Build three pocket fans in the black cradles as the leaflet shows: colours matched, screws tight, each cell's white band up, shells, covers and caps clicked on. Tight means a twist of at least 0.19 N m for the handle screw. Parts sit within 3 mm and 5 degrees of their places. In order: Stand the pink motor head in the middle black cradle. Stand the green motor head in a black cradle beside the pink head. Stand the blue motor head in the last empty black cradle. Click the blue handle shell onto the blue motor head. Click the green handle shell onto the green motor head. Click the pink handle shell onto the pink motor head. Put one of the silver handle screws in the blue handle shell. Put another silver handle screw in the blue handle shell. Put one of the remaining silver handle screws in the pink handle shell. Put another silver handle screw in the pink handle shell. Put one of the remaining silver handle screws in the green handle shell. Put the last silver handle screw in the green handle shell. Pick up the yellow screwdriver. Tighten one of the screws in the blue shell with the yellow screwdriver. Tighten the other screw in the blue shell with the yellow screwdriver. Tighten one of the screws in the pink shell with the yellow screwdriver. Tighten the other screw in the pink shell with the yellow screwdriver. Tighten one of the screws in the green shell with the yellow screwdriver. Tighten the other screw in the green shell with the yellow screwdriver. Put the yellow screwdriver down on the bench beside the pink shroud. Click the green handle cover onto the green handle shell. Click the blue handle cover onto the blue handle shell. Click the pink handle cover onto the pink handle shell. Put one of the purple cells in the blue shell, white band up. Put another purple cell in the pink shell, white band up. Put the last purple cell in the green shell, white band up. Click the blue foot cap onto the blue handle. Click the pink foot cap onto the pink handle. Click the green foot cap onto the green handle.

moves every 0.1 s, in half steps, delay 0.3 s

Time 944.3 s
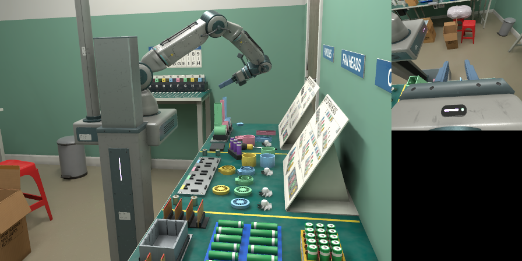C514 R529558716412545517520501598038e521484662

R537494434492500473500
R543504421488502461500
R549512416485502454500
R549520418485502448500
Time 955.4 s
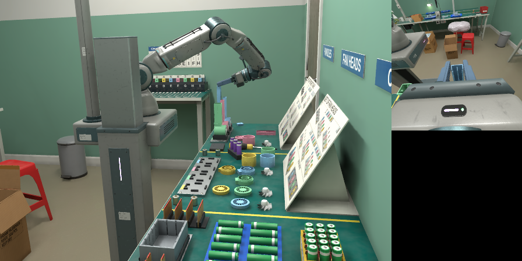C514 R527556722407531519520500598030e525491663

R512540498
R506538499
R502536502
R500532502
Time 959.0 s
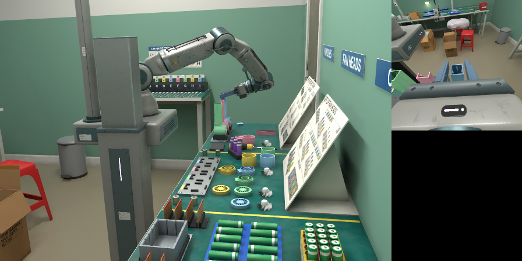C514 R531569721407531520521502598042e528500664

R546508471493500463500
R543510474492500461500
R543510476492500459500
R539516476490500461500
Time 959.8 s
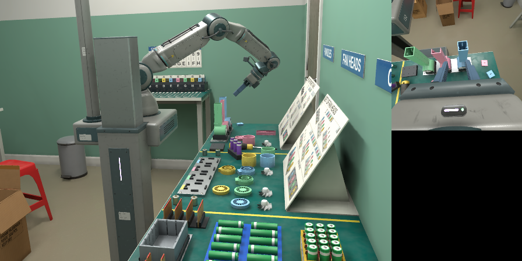C514 R549569711433573514522501598042e521485662

R523538489490500459500e468462517
R521538491490498459500e470466516
R521538491492500461500e472470516
R521538491492500461500
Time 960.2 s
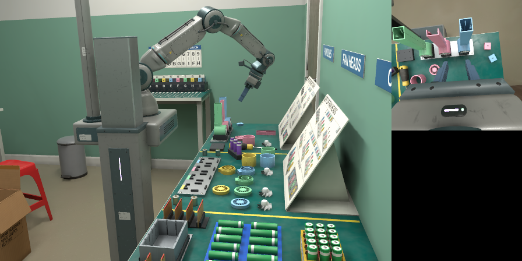C514 R555577708456589509521500598042e515477664

R519538491492500461500
R519538493490498461500
R519542491490500461500
R519546491490500459500
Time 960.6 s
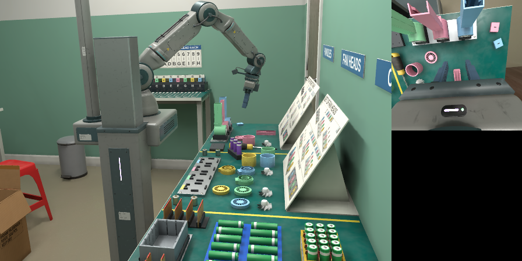C514 R559585706483598503520500598042e510472668

R519546491492500461500
R521548491493498465500
R521550491494500469500
R517550494495500478500
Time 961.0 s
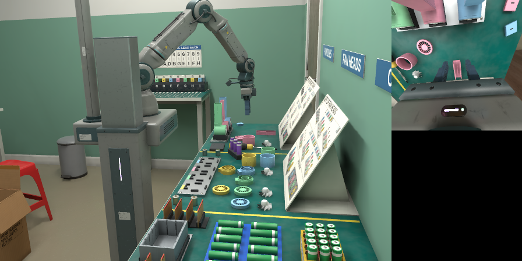C514 R563594704511599497520501598042e505471677

R514546496497500490500
R511530494
hold
hold
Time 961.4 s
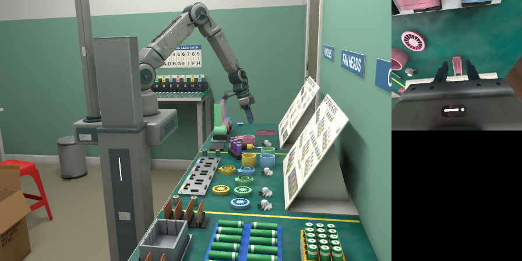C514 R567604702529595494519500598042e503476689

hold
R504522499
R510542499
R512548498
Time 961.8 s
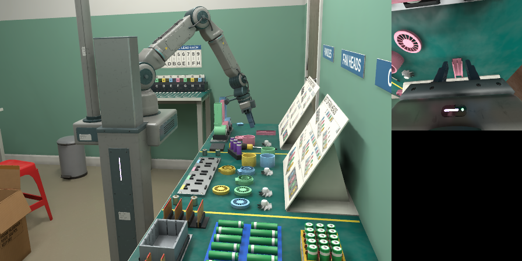C514 R568607702530595493520501598042e504478689

R512536498
R506520497
hold
hold
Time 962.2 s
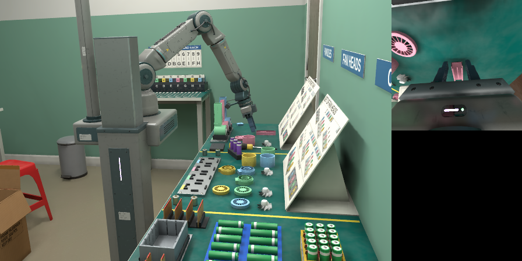C514 R570614702529595493520501598042e508484691

hold
R500500500500500500460
R500500500500500500460
R500500500500500500490
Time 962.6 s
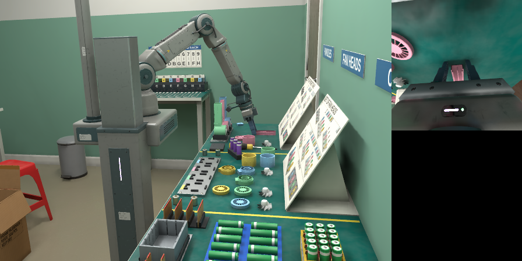C514 R570616701530595493520501598042e508485691

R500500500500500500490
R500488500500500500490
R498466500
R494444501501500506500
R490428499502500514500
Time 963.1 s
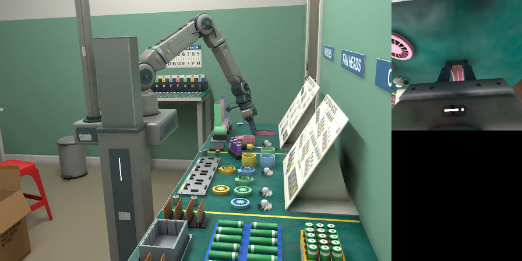C514 R570615701530595493520501598030e508485691

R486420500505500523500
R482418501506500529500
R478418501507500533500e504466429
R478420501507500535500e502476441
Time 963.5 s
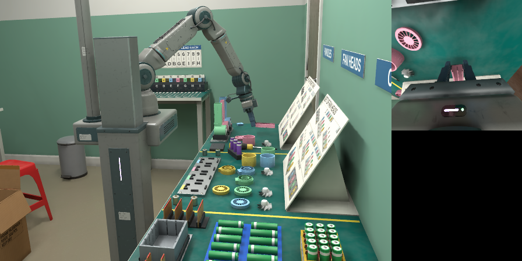C514 R568602701521598495519501598031e507475680

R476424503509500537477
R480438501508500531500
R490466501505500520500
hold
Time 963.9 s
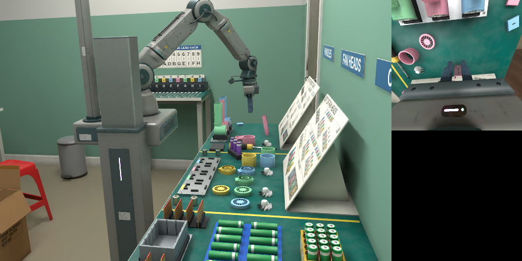C514 R564585702498600500520501598020e508469667

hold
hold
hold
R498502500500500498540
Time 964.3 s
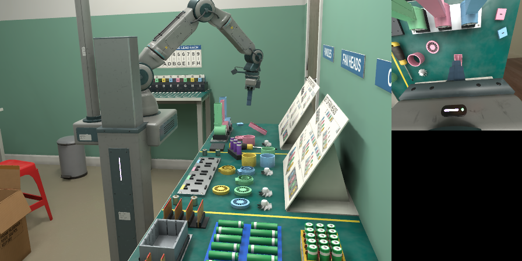C514 R563581702489599502519500598000e508469665

R490518503499502494540
R483538506496502486527
R479562509493504477500
R477574511492506469500
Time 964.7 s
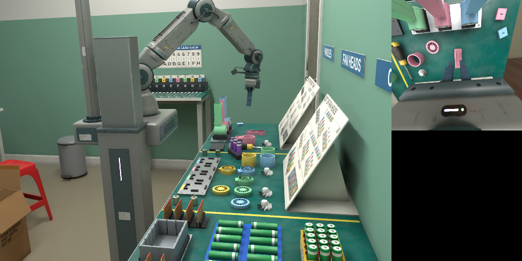C514 R562582702491600502520500598040e508469665

R479576511494506471500
R483572508494504475500
R490564503496502484500
R496552503
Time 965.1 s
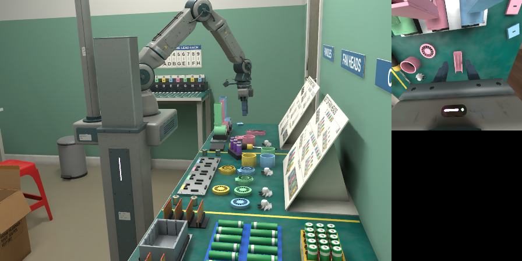C514 R557596704509599497523501597042e504470676

R500530498
hold
R498500500
hold
